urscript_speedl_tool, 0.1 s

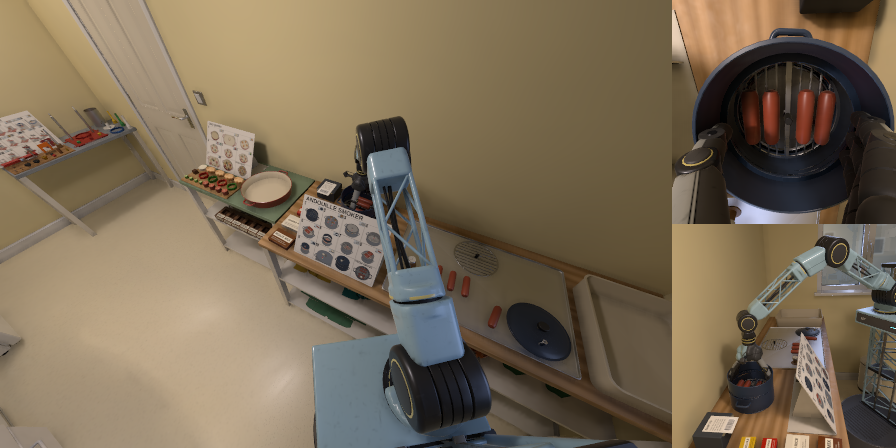R 130 805 897, 2 100 2, 54 -3 84, 152, tips 0 -84 179, 30 95 176, 0 96 175, -30 93 176. Base. Camera 932, 0 74 67, 100 0 0

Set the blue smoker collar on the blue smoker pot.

speedl(in_tool([0.001, -0.003, 0.018, 0.16, 0.00, 0.00]), a=5)
rq_move(0)
set_thumb([0.000, 0.000, 0.000])
set_index([0.000, 0.000, 0.000])
set_middle([0.000, 0.000, 0.000])
set_ring([0.000, 0.011, -0.007])
set_base([0.000, 0.000, 0.00])
